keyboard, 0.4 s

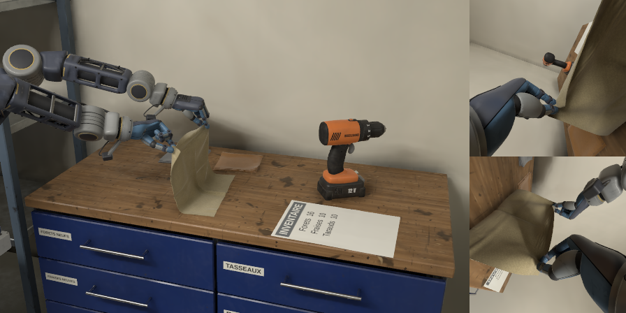R -165 514 1325, 81 50 -32, 48 -24 85, 0, tips 13 33 103, 14 44 104, 6 38 53, -8 36 47. L -90 520 1525, 46 86 24, -88 41 23, 0, tips 11 -35 105, 16 -45 106, 5 -38 53, -8 -36 47. Camera 1726, 0 38 93, 100 0 0

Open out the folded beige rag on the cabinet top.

R> a69 f64 w22 k4 q3 j4 L> a63 f67 w21 i3 j9
